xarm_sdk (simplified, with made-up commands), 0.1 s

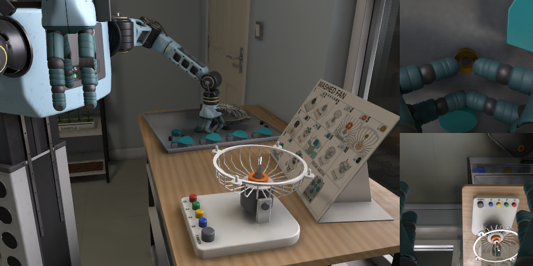R 342 -290 371, 0 0 -100, -57 82 0, 112, tips 19 -66 131, 19 66 131, -19 66 131, -19 -66 131. L 277 525 3, 0 0 -100, -35 -93 0, 10, tips 19 13 108, 19 -13 108, -19 -6 108, -19 6 108. Base. Camera 673 -687 483, -32 88 -34, 94 34 1
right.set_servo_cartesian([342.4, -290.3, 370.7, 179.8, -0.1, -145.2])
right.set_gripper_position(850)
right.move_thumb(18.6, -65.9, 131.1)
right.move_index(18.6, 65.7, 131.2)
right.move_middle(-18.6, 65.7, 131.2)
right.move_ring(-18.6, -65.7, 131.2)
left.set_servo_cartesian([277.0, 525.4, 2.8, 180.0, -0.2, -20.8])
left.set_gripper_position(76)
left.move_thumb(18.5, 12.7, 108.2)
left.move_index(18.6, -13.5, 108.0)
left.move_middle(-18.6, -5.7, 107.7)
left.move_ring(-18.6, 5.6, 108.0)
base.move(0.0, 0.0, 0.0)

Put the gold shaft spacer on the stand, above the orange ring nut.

right.set_servo_cartesian([342.7, -290.0, 370.7, 179.8, -0.1, -145.2])
left.set_servo_cartesian([277.4, 525.0, 14.6, 179.9, -0.1, -20.8])
left.set_gripper_position(0)
left.move_thumb(18.5, 8.7, 106.1)
left.move_index(18.6, -6.5, 104.0)
left.move_middle(-18.6, -0.1, 103.8)
left.move_ring(-18.6, -0.2, 104.1)
